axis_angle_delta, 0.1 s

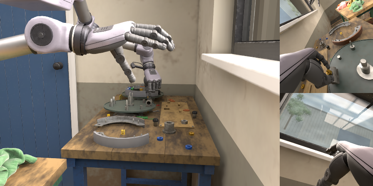R 381 -256 310, 70 26 -67, 71 -17 68, 96, tips 15 -12 123, 26 105 124, 5 106 125, -16 106 122, -40 102 103. L 333 450 89, 1 0 -100, -37 93 0, 13, tips 19 -27 125, 22 -64 126, 5 -44 65, -12 -42 58, -28 -40 53. Base. Camera 423 -826 346, -11 98 -19, 99 11 0

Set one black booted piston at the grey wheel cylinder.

right index: 0.0 0.0 0.0
left position: 0.0 0.0 0.1; gripper: 1.2; thumb: -0.3 -0.1 0.0; index: 0.0 -0.1 0.0; middle: 0.0 0.0 0.6; ring: 0.0 0.2 0.6; little: 0.0 0.1 0.4
